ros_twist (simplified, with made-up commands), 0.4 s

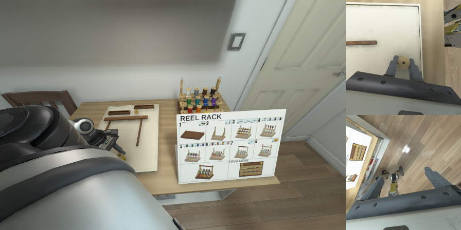R 387 -314 264, 0 0 -100, 0 -100 0, 110. L 145 405 44, 21 -37 -91, -87 -49 0, 29. Base. Head 40 43. Camera 103 53 547, 56 47 -68, 64 -77 0

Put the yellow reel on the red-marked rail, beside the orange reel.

right_twist: {linear: {x: 0.000, y: 0.000, z: 0.000}, angular: {x: 0.00, y: 0.00, z: 0.00}}
right_gripper: {position: 0.110}
left_twist: {linear: {x: 0.020, y: -0.007, z: 0.077}, angular: {x: 0.00, y: 0.00, z: 0.07}}
left_gripper: {position: 0.019}
cmd_vel: {linear: {x: 0.000, y: 0.000}, angular: {z: 0.000}}
head: {pan: 0.00, tilt: 0.00}
